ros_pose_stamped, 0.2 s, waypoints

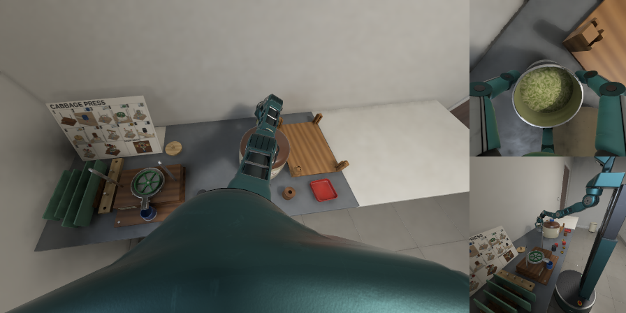R 667 -242 62, 5 -16 -99, -96 -29 0, 99, tips 0 -59 152, 50 29 153, -49 29 153. Base. Camera 96 -8 749, 49 -6 -87, -11 -99 0
pose: {position: {x: 0.6670, y: -0.2423, z: 0.0619}, orientation: {x: 0.799, y: -0.595, z: 0.068, w: 0.053}}
gripper: {position: 0.0993}
thumb: {thumb_x: 0.0000, thumb_y: -0.0593, thumb_z: 0.1521}
index: {index_x: 0.0497, index_y: 0.0287, index_z: 0.1526}
middle: {middle_x: -0.0494, middle_y: 0.0285, middle_z: 0.1525}
base: {forward: 0.0000, left: 0.0000, turn_left: 0.000}

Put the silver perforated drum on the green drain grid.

pose: {position: {x: 0.6671, y: -0.2422, z: 0.0620}, orientation: {x: 0.799, y: -0.595, z: 0.068, w: 0.053}}
gripper: {position: 0.0806}
thumb: {thumb_x: 0.0000, thumb_y: -0.0458, thumb_z: 0.1521}
index: {index_x: 0.0314, index_y: 0.0185, index_z: 0.1506}
middle: {middle_x: -0.0312, middle_y: 0.0184, middle_z: 0.1505}
